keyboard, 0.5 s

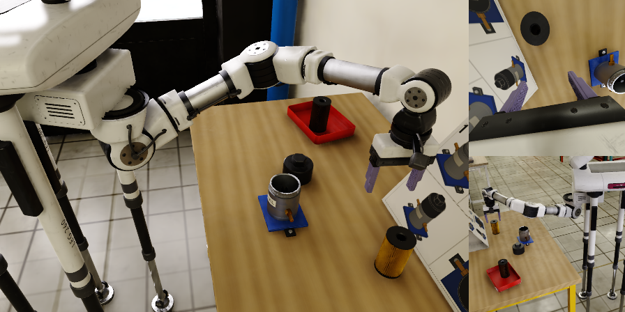R 330 531 559, 0 100 0, -100 0 -6, 81. Base. Camera 1535, 0 63 78, 100 0 0

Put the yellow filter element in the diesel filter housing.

> d10 f16 s79 e7
